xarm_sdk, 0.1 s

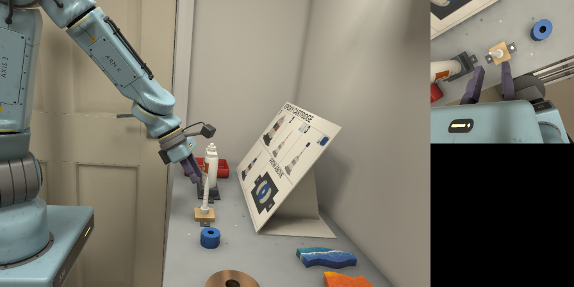R 471 9 957, 54 -13 -83, -25 -97 0, 32. Camera 434 -650 1222, 11 96 -26, 99 -9 9
arm.set_servo_cartesian([471.1, 9.0, 957.3, -179.7, -33.9, -14.4])
arm.set_gripper_position(382)

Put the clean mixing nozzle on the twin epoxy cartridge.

arm.set_servo_cartesian([477.3, 7.7, 948.8, -179.7, -33.9, -14.4])
